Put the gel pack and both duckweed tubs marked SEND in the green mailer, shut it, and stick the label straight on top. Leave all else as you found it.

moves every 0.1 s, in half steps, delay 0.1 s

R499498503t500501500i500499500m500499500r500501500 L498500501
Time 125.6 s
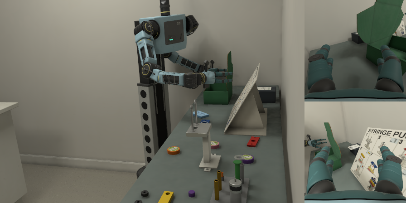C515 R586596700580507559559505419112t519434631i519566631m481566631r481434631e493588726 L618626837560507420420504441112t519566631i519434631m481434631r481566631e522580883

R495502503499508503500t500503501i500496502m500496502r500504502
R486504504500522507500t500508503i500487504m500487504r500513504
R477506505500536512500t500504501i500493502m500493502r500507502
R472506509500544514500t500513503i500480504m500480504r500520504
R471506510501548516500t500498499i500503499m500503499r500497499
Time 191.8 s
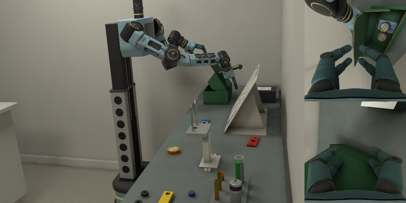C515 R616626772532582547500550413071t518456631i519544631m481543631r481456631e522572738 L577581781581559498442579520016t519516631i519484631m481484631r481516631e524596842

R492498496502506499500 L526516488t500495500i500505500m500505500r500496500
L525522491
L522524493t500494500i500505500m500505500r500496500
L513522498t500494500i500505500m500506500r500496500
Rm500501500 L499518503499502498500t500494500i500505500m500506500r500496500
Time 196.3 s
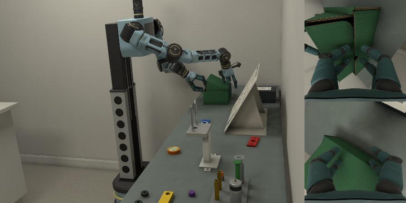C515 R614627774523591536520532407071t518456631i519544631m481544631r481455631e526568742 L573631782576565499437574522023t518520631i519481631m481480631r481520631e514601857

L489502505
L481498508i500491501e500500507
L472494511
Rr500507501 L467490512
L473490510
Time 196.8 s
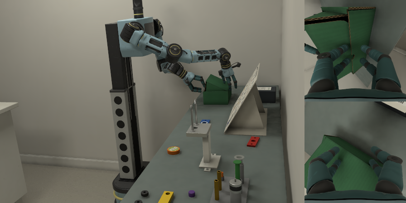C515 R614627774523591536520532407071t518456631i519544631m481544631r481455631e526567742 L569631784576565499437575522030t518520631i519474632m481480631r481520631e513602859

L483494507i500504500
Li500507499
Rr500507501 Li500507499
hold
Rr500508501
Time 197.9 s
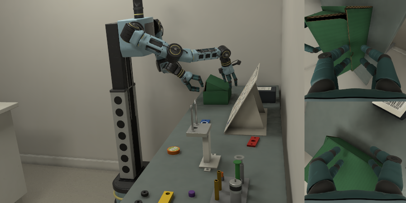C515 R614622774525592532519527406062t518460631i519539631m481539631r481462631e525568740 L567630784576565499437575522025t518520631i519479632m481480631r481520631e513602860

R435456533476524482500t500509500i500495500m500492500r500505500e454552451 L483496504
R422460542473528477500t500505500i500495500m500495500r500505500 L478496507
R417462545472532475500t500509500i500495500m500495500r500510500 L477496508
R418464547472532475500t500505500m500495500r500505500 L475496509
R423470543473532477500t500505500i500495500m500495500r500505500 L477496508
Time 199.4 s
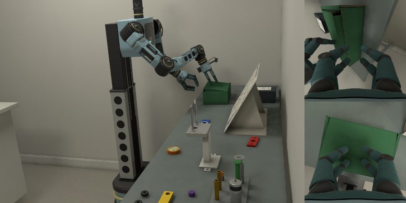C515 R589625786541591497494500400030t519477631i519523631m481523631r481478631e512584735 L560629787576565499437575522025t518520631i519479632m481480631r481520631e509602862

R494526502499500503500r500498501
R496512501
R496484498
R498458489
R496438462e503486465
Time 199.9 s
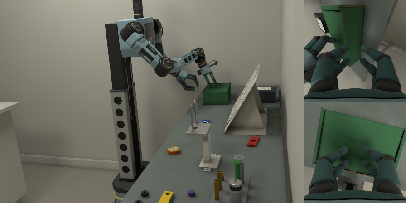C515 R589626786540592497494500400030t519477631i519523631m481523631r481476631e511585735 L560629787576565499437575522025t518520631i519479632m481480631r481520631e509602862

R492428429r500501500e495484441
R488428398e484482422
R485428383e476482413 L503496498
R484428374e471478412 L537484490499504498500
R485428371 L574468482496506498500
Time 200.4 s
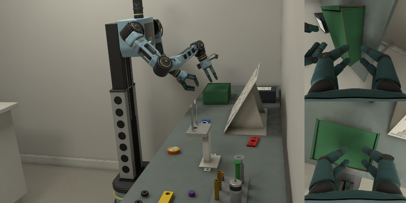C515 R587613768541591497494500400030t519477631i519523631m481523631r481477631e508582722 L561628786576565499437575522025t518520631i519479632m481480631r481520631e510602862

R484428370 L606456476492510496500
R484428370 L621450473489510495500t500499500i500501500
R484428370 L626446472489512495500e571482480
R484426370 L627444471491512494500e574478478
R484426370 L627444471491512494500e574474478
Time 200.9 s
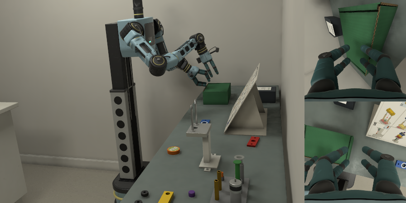C515 R584599743540591498494500400030t519477631i519523631m481523631r481477631e501576707 L583620781578562491441577522023t518519631i519480632m481480631r481520631e521600858

R483430377 L627444471489512495500e572470474
R488448410 L627446471489512495500e569466474
L627446471489512495500m500501501r500499500e569462471
L627446471488512493500e569458471
R498494497 L628444473488512493500
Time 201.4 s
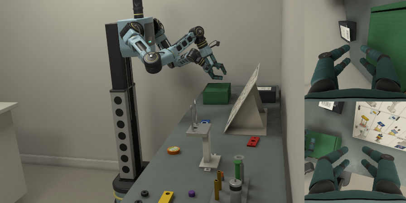C515 R582590727540591497494500400030t519477631i519523631m481523631r481477631e496571699 L608610774578559482445580522023t518519631i519480632m481480631r481519631e534593853

L628444473488512493500
R497498502500500500500 L628444473491512494500
L627444471491512494500
L621446473491512494500
L589460482492508496500
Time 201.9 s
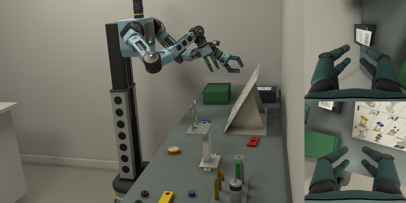C515 R582590727540591497494500400030t519477631i519523631m481523631r481477631e496571699 L633600767579555472449583521023t518519631i519480632m481481632r481519631e547583845

L551474490
hold
hold
hold
hold
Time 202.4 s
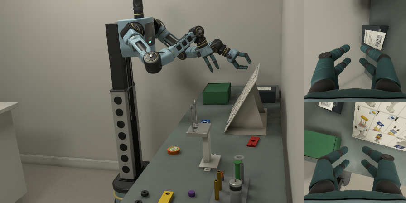C515 R582590727540591497494500400030t519477631i519523631m481523631r481477631e496571699 L639597766579553470450585520023t518519631i519480632m481481632r481519631e549579843

hold
hold
R499498503
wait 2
R499504503 L498502504
R499514503e502512499 L498514504e504512502
R499532503e502530499 L499532503e504530502
R498550501e502548499 L499550503e503548501
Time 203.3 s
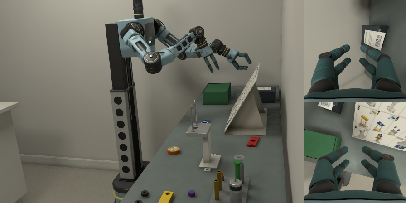C515 R582592727540591497494500400030t519477631i519523631m481523631r481477631e496572699 L639599766579553470450585520023t518519631i519480632m481481632r481519631e550580843

R498566501e500560500 L499566503e500558500
R498568501e498564501 L498568501e499562498
R498568501e498564501 L497570502e499562498
R497562502e501562502 L497562502e499560498
R498560504e501560502 L497560502e502558499
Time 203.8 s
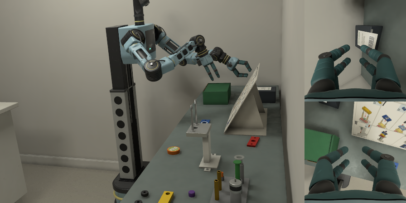C515 R582605727540592497494500400030t519477631i519523631m481523631r481477631e495584699 L639612766579553470450585520023t518519631i519480632m481481632r481519631e549592843

R499558503e504560502 L499558503e502558499
R499554503e506558501 L499554503e502558499
R499542503e508554502 L499542503e503554498
R498526501 L498526501
hold
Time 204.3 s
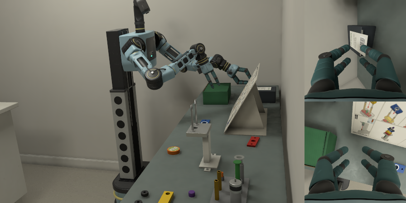C515 R582615727540592497494500400030t519477631i519523631m481523631r481477631e496595699 L639621766579553470450584520023t518519631i519480632m481481632r481519631e550603843

hold
hold
hold
L499526503t500499500i500502500m500501500
L502550503499502498500r500499500
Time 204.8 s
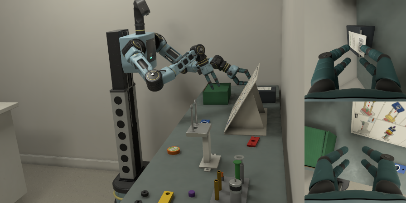C515 R582615727540591497494500400030t519477631i519523631m481523631r481477631e496595699 L639622766579553470450585520023t518519631i519480632m481481632r481519631e550604843

L507566503
L512566500t500499499i500502499m500502499r500498499
L521550496t500495498i500508497m500508497r500493497
L529530490t500496500i500504500m500504500r500496500
L531512489t500496499i500508498m500507498r500493498
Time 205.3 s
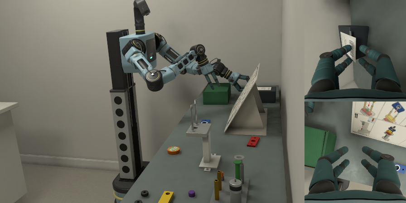C515 R582615727540591497494500400030t519477631i519523631m481523631r481477631e496595699 L643633765579553469451585520012t518515630i519486630m481486630r481514630e549603841

L525504491t500490496i500516493m500516493r500484494
L516500495t500498499i500503499m500503499r500497499
Lt500495498i500508497m500508497r500492497
Lt500492497i500513494m500513494r500486494
R501500502 Lt500487494i500520489m500520489r500479489
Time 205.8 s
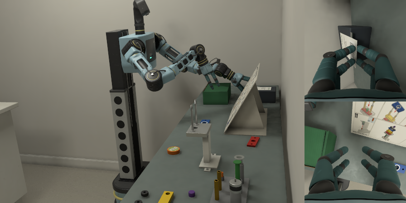C515 R582615727540591497494500400030t519477631i519523631m481523631r481477631e496595699 L646634764579553469451585520000t518509628i519495628m481494628r481509628e550600837

Li500518489r500479488
Li500517490m500517490
hold
Lr500480489
Lm500516491
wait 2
L501490502
L501476502499498503500
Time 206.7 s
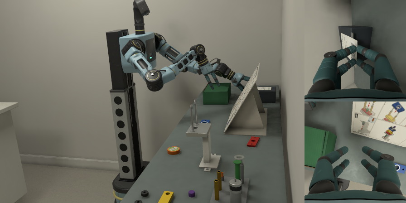C515 R582615727540591497494500400030t519477631i519523631m481523631r481477631e496595699 L646634764579552468451585520000t518508628i519496627m481496627r481507628e550600837

L499458503
L493444504
L489430505
L484420508
L484412508
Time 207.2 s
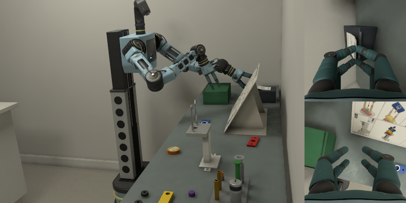C515 R582615726540592497494500400030t519477631i519523631m481523631r481477631e496595699 L645625764579553469450585519000t518507627i519496627m481495628r481506628e551600839

L481412510
L462424515499498496500m500518489e503510527
L437442525496496491500
L404466537495496484500
R501498509 L379486546494494480500
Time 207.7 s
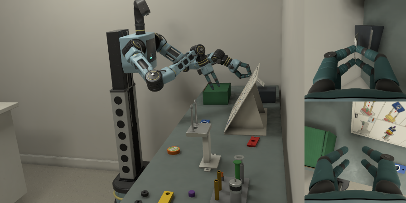C515 R582615727540592497494500400030t519477631i519523631m481523631r481477631e496596699 L639610766580551469452586518000t518507627i519496627m481495627r481506628e551604845

R519498543 L362500552493494478500
R541498583 L356506554493492478500
R558498617 L356508554493492478500e420564574
R567500635 L358512553491492479500e420554572
R570498639 L365516550493492483500e423544568
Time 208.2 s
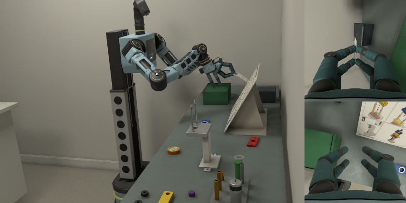C515 R588615738540592497494500400030t519477631i519523631m481523631r481477631e507596708 L614610776588538471464592512000t518507627i519496627m481495627r481506628e537618860

R569498641499498498500 L371524544494494487500e425536561
R569498641 L379530539e431528555
R569498641 L392534533
R569498641 L422528523
R566498633
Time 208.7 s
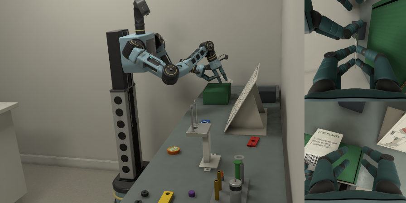C515 R602615764539592497494499400030t519477631i519523631m481523631r481477631e523592728 L591615784591531472470595509000t518507627i519496627m481495628r481506628e524623870

R548498598
R526500557
R508498523
hold
hold
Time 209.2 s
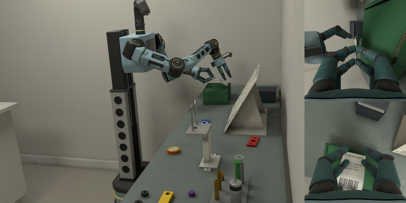C515 R610615779540592497494499400030t519477631i519523631m481523631r481477631e528588739 L587616785591531472470595508000t518507627i519496627m481495627r481506628e523624871

hold
L494512502502502503500t500493497i500513493m500515492r500485491
R498502501 L492524503504502507500t500497499i500508496m500510495r500490495
R496516501502500499500 L488532503506502513500t500499500i500505498m500506497r500493497
R493534500 L485530503507500517500t500501501i500502499m500503498r500496498
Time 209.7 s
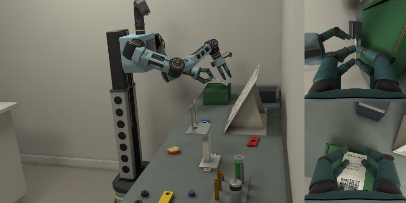C515 R610616779540591497495500400030t519477631i519523631m481523631r481477631e528588739 L587618786590533472468594510000t518507628i519495627m481495628r481506628e522624872

R493548500e489518491 L485526503505500518500t500502501i500501500m500502499r500498499
R494554499 L485518503505500516500t500502501i500499501m500501500r500499500
R497548499 L488514503t500502501i500497501m500501500r500501500
R497540499 L491508501502500506500m500499500r500501500
R497528499 Lm500499500r500501500
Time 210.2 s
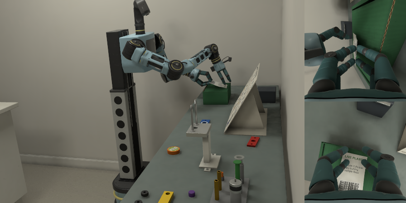C515 R610624779541591498494500400030t519477631i519523631m481523631r481477631e526592738 L584623786586543473459590513000t518510629i519494628m481493628r481508628e521624871

R497522499 L496502501
R497516499 Li500501500
R497512499 Lt500501500i500500499
R499512498r500499500 Lt500503500i500498500m500497500r500502500
Lt500505500i500495500m500495500r500504500
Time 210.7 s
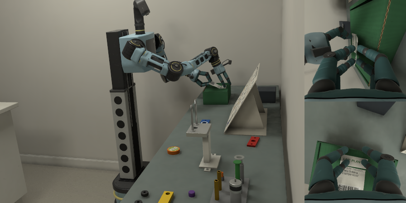C515 R609627780541591498495500400030t519477631i519523631m481523631r481477631e525593738 L584624786586544473458590513002t518511630i519493628m481492628r481509629e520624871

hold
Lr500503500
Lt500502500
Rm500501501 Lt500501500
R497512499502500499500
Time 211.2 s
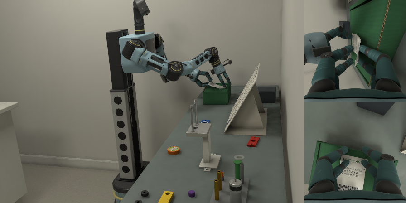C515 R609627779541591498495500400030t519477631i519523631m481523630r481477631e526593738 L584624786586544473458590513012t518516630i519488629m481488628r481514629e520624871

hold
L501500497
Rm500501502r500499501 Lr500500499
hold
hold
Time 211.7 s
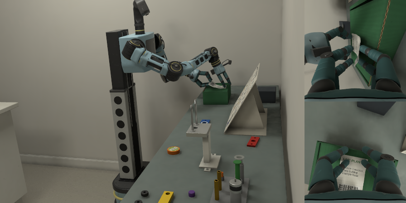C515 R609627779541591498495500400030t519477631i519523631m481523631r481477631e525593738 L584624786586544473458590513012t518516630i519488629m481488628r481514629e520624871

R500512500 Lr500499500
hold
Rm500502501 L497498499t500499500
L496498501r500499500
L494500502r500499500
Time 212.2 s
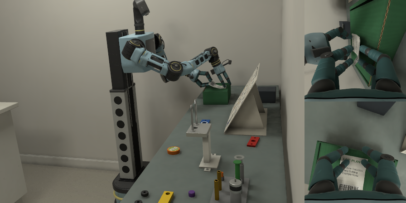C515 R609627780541591498495500400030t519477631i519523631m481523631r481477631e525593738 L584624786586544473458590513012t518516630i519488629m481488628r481514629e520624871

Rm500502502 L491500501
L488500503
Rr500498500 L485500503
L482500505r500498499
L479500504
